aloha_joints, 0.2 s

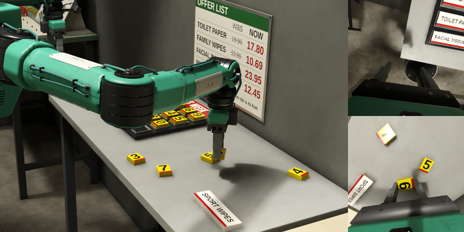R joints 77 92 -82 107 89 -84 70, 440 -580 69, 1 0 -100, 83 56 1, 43. L joints 91 52 -84 120 -85 96 52, 489 220 152, -1 0 -100, -27 -96 1, 80. Torso joints 603. Base. Camera -607 -1459 695, 66 66 -37, 71 -70 2
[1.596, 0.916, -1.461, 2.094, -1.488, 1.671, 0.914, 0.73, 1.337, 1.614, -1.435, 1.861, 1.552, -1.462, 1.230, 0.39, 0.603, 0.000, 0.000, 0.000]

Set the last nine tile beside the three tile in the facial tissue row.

[1.596, 0.915, -1.461, 2.093, -1.488, 1.671, 0.914, 0.73, 1.342, 1.565, -1.395, 1.958, 1.552, -1.510, 1.052, 0.31, 0.603, 0.000, 0.000, 0.000]
